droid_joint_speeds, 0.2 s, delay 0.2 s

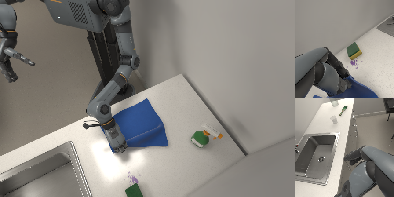R joints 45 62 -26 133 -123 90 -44, 476 -66 1264, 33 69 -65, 61 -68 -41, 96, tips 17 -13 122, 29 106 124, 6 107 125, -18 107 121. L joints 14 19 -9 87 -23 -75 66, 617 391 1008, 14 16 -98, -61 -76 -21, 0, tips 16 -36 123, 24 -51 125, 6 -51 125, -13 -48 121. Torso joints 835. Camera 781 560 1890, -47 -11 -88, -28 96 3

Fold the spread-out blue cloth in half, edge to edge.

[0.00, -0.01, -0.01, -0.01, -0.01, 0.00, 0.00, 0.00, 0.000, 0.000, 0.000, 0.000, 0.000, 0.000, 0.000, 0.000, 0.000, 0.000, 0.000, 0.000, -0.38, -0.13, -0.41, 0.32, -0.63, -0.09, 0.37, 1.00, 0.000, 0.000, 0.000, 0.000, 0.000, 0.000, 0.000, 0.000, 0.000, 0.000, 0.000, 0.000, 0.001]
